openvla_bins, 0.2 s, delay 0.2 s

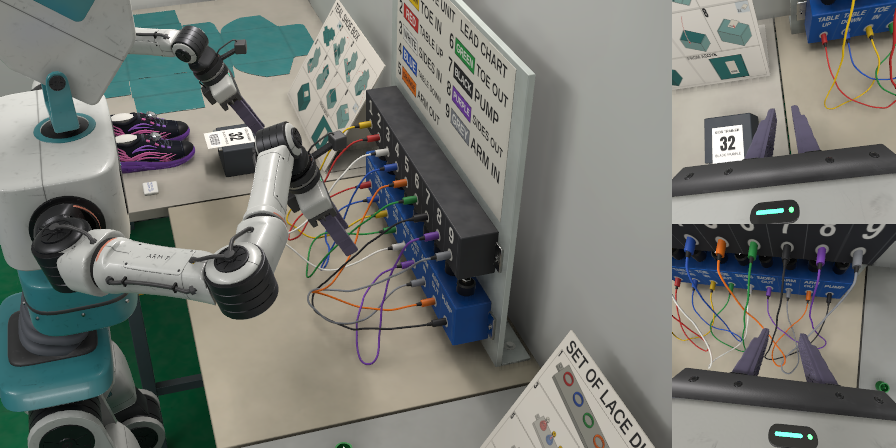R 15 23 1643, 42 58 70, 26 66 -71, 51. L -173 -213 2056, 50 62 60, 26 56 -79, 26. Base. Camera 2047, -2 -81 -58

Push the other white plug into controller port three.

129 159 99 124 130 123 127 128 128 128 128 128 128 52 128 128 128
